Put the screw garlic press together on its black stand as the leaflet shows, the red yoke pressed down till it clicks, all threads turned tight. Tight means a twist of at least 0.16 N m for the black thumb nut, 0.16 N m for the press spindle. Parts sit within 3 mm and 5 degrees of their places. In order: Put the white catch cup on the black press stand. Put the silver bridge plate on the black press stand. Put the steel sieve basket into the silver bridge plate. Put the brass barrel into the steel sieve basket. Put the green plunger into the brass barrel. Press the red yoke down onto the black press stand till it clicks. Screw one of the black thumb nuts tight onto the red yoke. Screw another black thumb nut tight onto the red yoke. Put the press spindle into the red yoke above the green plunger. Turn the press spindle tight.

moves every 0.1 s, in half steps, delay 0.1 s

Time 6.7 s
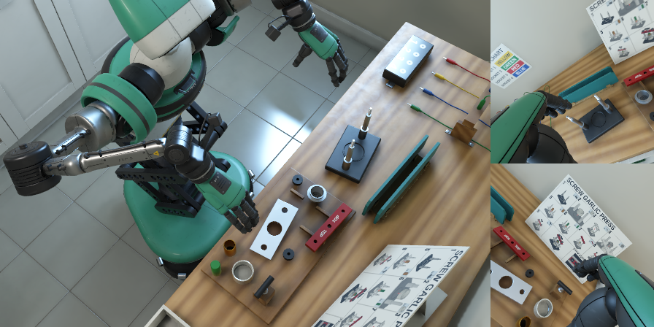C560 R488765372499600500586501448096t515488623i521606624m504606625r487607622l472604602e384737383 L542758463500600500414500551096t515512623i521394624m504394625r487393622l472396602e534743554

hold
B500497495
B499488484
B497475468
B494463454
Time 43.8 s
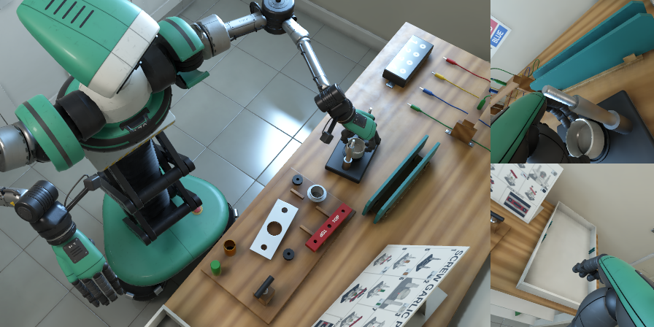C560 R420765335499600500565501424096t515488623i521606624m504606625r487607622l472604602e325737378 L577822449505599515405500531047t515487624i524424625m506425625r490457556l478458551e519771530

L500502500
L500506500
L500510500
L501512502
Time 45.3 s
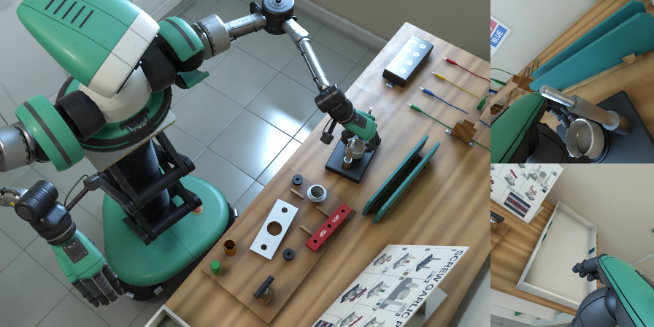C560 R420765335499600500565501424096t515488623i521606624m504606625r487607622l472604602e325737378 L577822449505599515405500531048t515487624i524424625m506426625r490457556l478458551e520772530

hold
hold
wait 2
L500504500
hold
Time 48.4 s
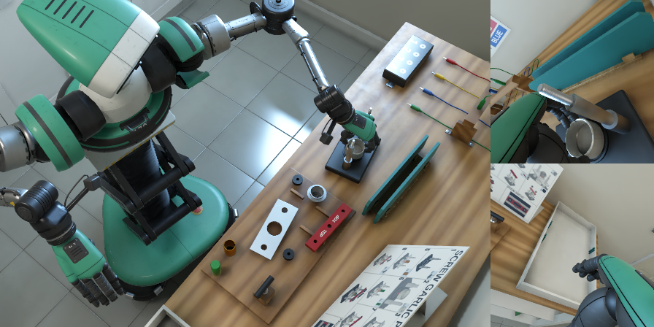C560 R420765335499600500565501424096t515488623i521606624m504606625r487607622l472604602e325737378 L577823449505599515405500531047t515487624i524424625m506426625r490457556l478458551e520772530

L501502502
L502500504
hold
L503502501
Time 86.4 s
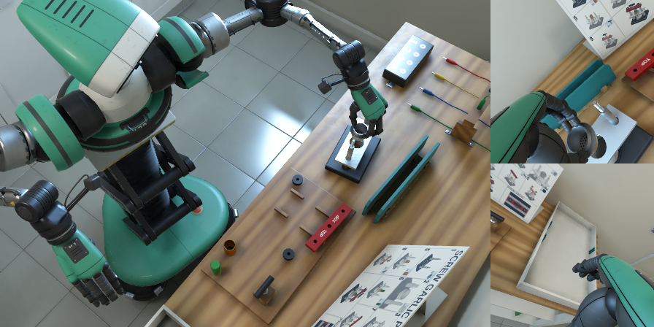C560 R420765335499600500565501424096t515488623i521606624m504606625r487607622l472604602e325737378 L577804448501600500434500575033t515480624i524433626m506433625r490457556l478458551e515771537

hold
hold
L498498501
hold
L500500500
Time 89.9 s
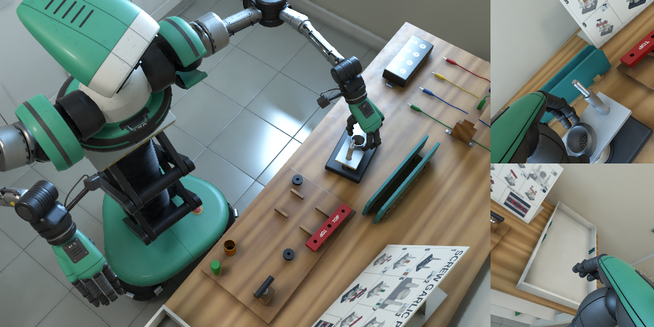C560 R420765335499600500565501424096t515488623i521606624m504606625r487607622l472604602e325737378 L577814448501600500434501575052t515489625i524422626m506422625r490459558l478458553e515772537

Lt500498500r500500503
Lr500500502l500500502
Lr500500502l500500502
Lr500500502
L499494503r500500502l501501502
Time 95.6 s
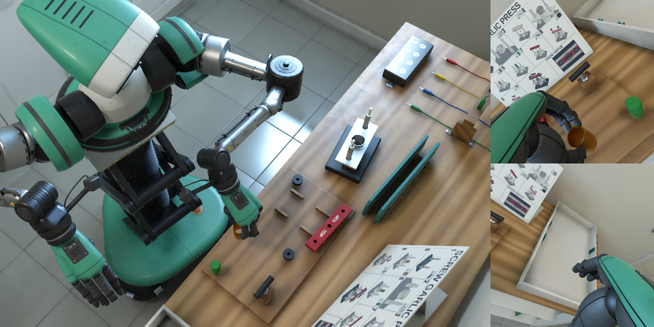C560 R420765335499600500565501424096t515488623i521606624m504606625r487607622l472604602e325737378 L497805381500600500433500574025t514476624i524435626m506436625r490460560l479460555e524770475

L588460573m500505498r500499497l500500498
L586466574l500499498
L586464574502500499500
L587464576
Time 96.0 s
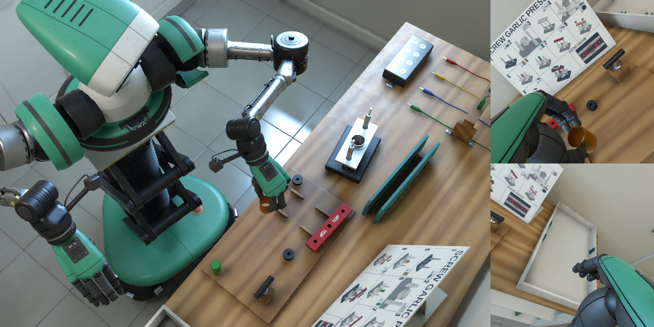C560 R420765335499600500565501424096t515488623i521606624m504606625r487607622l472604602e325737378 L514798396500600499433500575025t515476624i524435626m506437625r490459557l479460552e527769496

L589464575r499499499l500499499
L589464575e489490585
L586464574500502500500
L586462574i498511497r500498499
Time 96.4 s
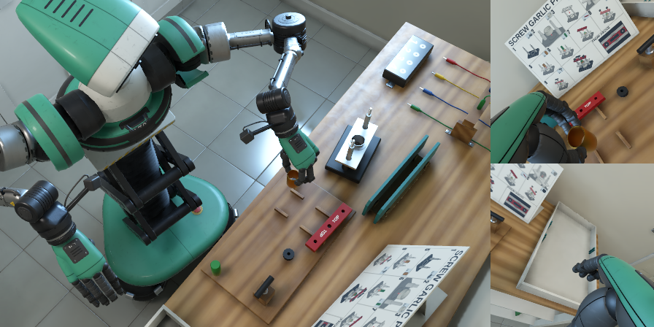C560 R420765335499600500565501424096t515488623i521606624m504606625r487607622l472604602e325737378 L532791411500600500433500575025t515476624i524435626m506437625r490458556l478458552e525768513

L586462574
L588464573
L588466573
L589474575501500497500
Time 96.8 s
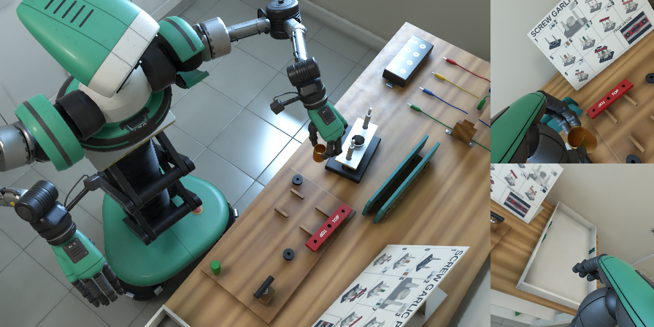C560 R420765335499600500565501424096t515488623i521606624m504606625r487607622l472604602e325737378 L550783426500600500434500575025t515476624i524435626m506437625r490457556l478458551e522768523

L589484575
L586506574
L582530570500502500500
L567564557
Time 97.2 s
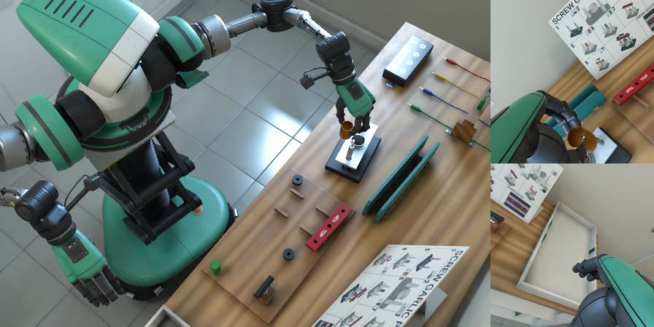C560 R420765335499600500565501424096t515488623i521606624m504606625r487607622l472604602e325737378 L567782441501600500434500575025t515476624i524435626m506437625r490457556l478458551e519769530

L548588541
L526590523
L511576510
L503544501
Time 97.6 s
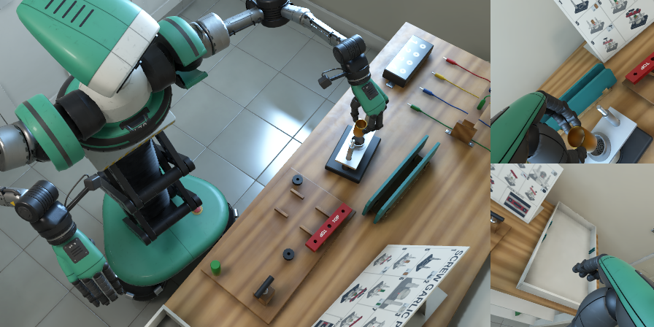C560 R421765335499600500565501424096t515488623i521606624m504606625r487607622l472604602e325737378 L576799448501600500435500576025t515476624i524435626m506437625r490457556l478458551e516771536

hold
Lt501485496
hold
hold
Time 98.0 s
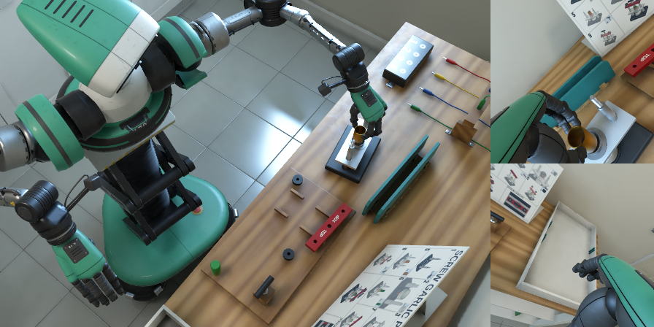C560 R420765335499600500565501424096t515488623i521606624m504606625r487607622l472604602e325737378 L577803449501600500435500576025t515476624i524435626m506437625r490457556l478458551e515771537

L499500498
L499502498
L499506498
L500508500
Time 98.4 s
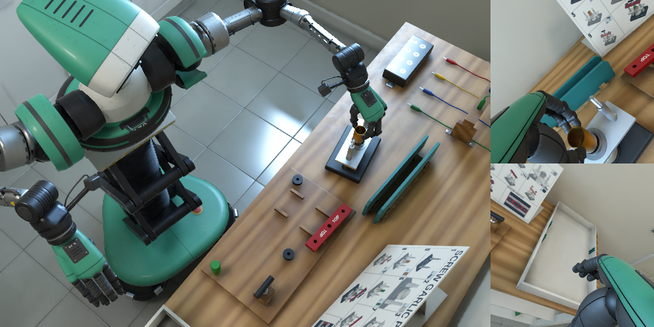C560 R420765335499600500565501424096t515488623i521606624m504606625r487607622l472604602e325737378 L577803448501600500435500576025t515476624i524435626m506437625r490457556l478458551e516771536

L500510500
L500510500
L500510500
L500510500
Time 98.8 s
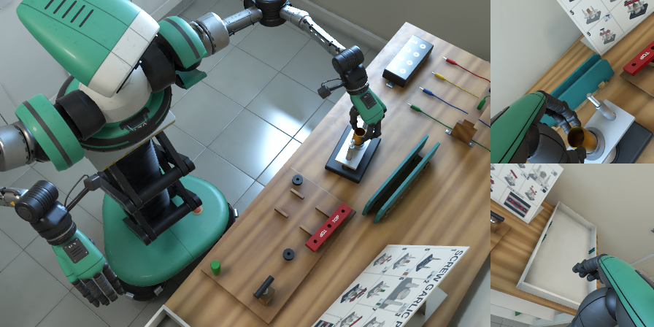C560 R420765335499600500565501424096t515488623i521606624m504606625r487607622l472604602e325737378 L577805448501600500435500576025t515476624i524435626m506437625r490457556l478458551e515771537

L498512501
L498512501
L498512501
L500510500
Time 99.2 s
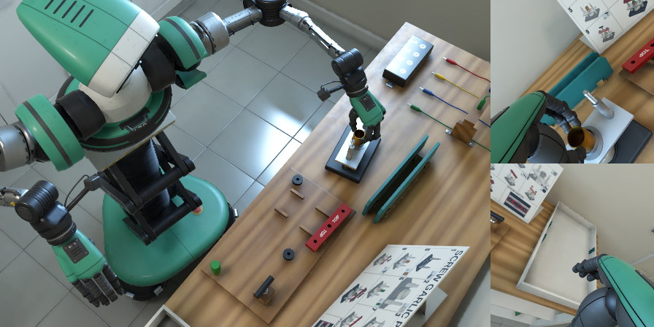C560 R420765335499600500565501424096t515488623i521606624m504606625r487607622l472604602e325737378 L577808448501600500435500576025t515476624i524435626m506437625r490457556l478458551e515771537

L500510500
L500510500
L498510501
L498510501
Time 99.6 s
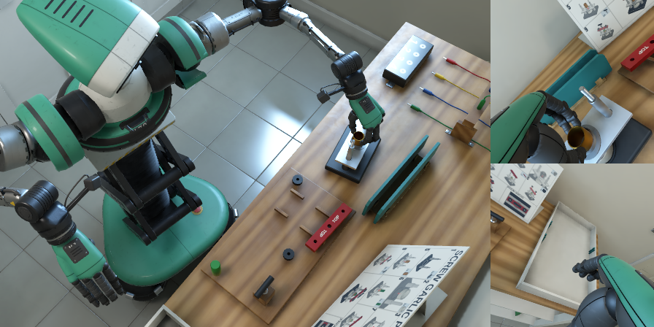C560 R420765335499600500565501424096t515488623i521606624m504606625r487607622l472604602e325737378 L577810448501600500435500576025t514476624i524435626m506437625r490457556l478458551e515771537

L500510500
L500512500
L500508500
hold
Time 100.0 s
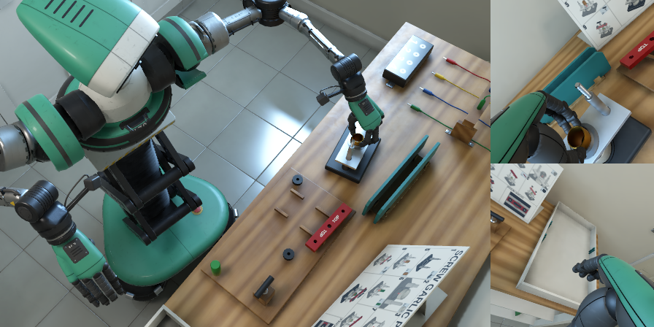C560 R420765335499600500565501424096t515488623i521606624m504606625r487607622l472604602e325737378 L577812448501600500435501576025t514476624i524435626m506437624r490457556l478458551e515771538

L500498500
hold
hold
hold
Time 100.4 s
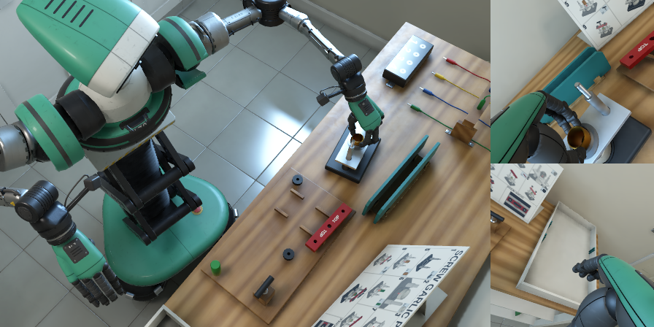C560 R420765335499600500565501424096t515488623i521606624m504606625r487607622l472604602e325737378 L577812448501600500435500576025t514476624i524435626m506437625r490457556l478458551e515771537

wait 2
L498500501t502491498i499507498m500502499
Lt500498500i500501500m500501500
Lt500501500i500499500m500499500
L500500500t500501500i500498500m500498500
Lt500502500i500498500m500498500
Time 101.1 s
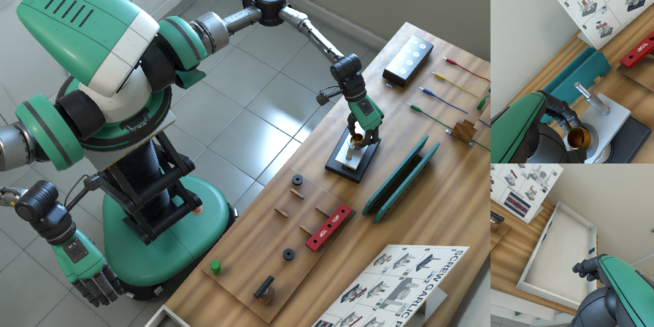C560 R420765335499600500565501424096t515488623i521606624m504606625r487607622l472604602e325737378 L576812448501600500435501576028t514478624i524433626m506436625r490457556l478458551e515771538

Lt500502500i500498500m500497500
Lt500507499i500491499m500490500r500502502l500501502
Lt501508500i500489499m500485500r500501504l501503503
Lt501505500r500502507l501502505
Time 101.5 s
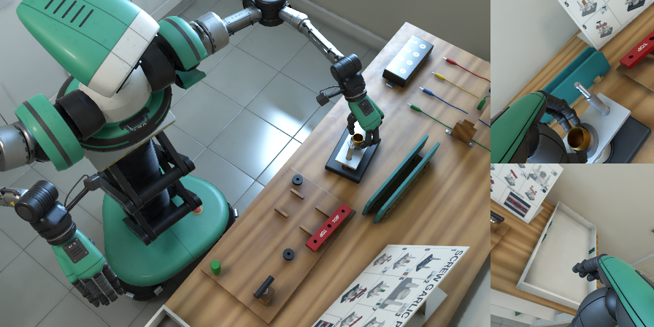C560 R420765335499600500565501424096t515488623i521606624m504606625r487607622l472604602e325737378 L576812448501600500435500576043t514484624i524426626m506426625r490458558l478460553e515771537

Lt501501501i500496500m501495501
Lt500499500m501500501r500500504
Lr500500502l500500502
Lm500501500r500500502
Li500501500l500500502
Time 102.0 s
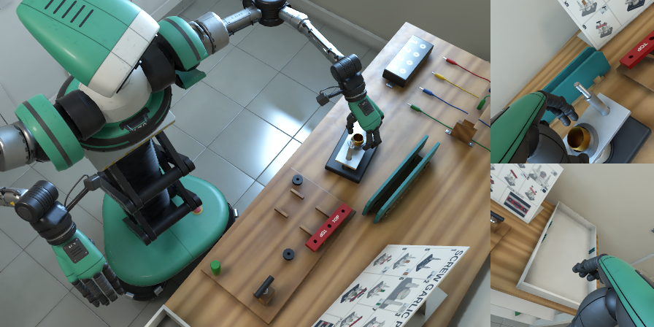C560 R420765335499600500565501424096t515488623i521606624m504606625r487607622l472604602e325737378 L576812448501600500435500576048t515484624i524422626m507421626r490459564l479461558e515771537

L500486500r500500502l500500502
L500454500r500501501
L497420499r500501501
L494396496
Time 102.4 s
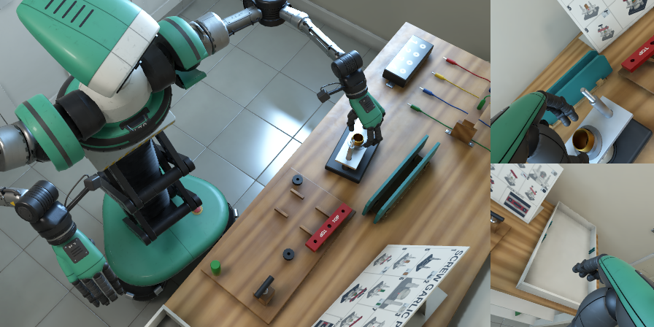C560 R420765335499600500565501424096t515488623i521606624m504606625r487607622l472604602e325737378 L576804448501600500435501576047t515484624i524422626m506422625r490460566l478461560e515771537

L482394484
L458414463
L434446441
L418482426
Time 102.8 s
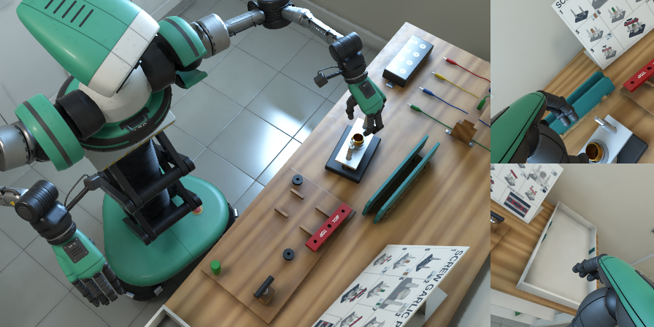C560 R420765335499600500565501424096t515488623i521606624m504606625r487607622l472604602e325737378 L569787441501600500435501576047t515484624i524422626m506422625r490460566l478461560e519770531

L414504421500498500500
L413522420
L414524421e519500456
L414528421
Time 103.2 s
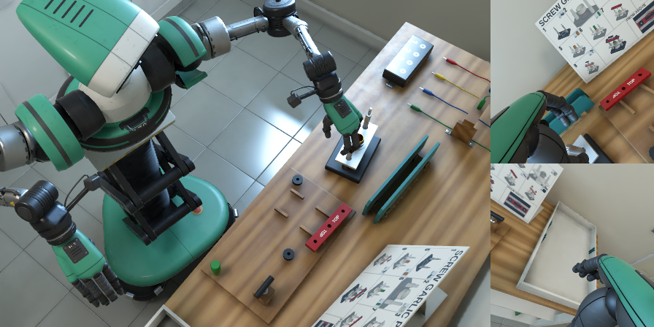C560 R420765335499600500565501424096t515488623i521606624m504606625r487607622l472604602e325737378 L552790425501600500434501575047t515484624i524422626m506422625r490460566l478461560e522771523

L414526421
L413528420
L414526421
L414526421500498500500
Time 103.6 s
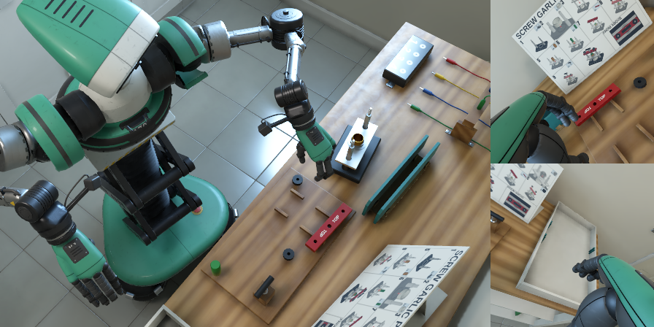C560 R420765335499600500565501424096t515488623i521606624m504606625r487607622l472604602e325737378 L534795409501600500434501575047t515484624i524422626m506422625r490460566l478461560e526772510

L414526421e510504413
L413526420e504502407
L414526421498500501500e497502406
L414526421
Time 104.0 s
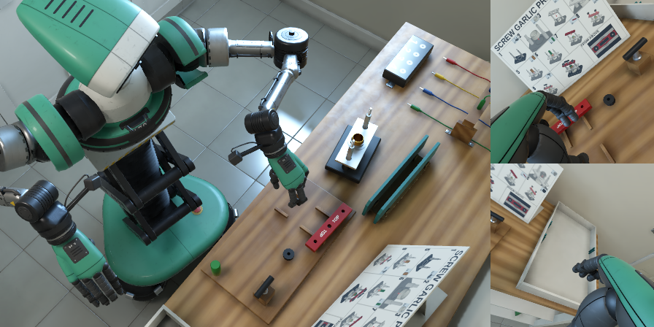C560 R420765335499600500565501424096t515488623i521606624m504606625r487607622l472604602e325737378 L517801394501600500433501575047t515484624i524422626m506422625r490460566l478461560e527773491

L414524421
L414526421501498502500
L414526421
L414526421e462502401
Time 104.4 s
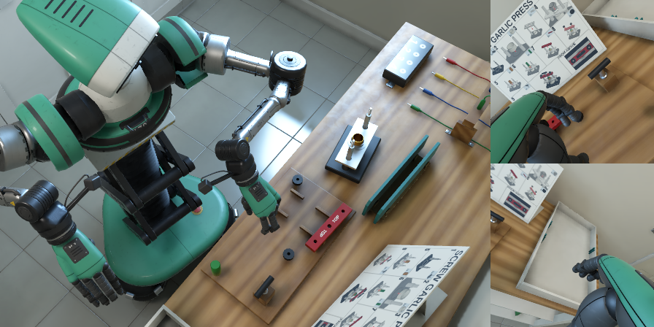C560 R420765335499600500565501424096t515488623i521606624m504606625r487607622l472604602e325737378 L500806378500600500433500574047t515484624i524422626m506422625r490460566l478461560e522775470

L414526421e456500408
L414526421e448502410
L419528428e443508418
L436534444e454512440
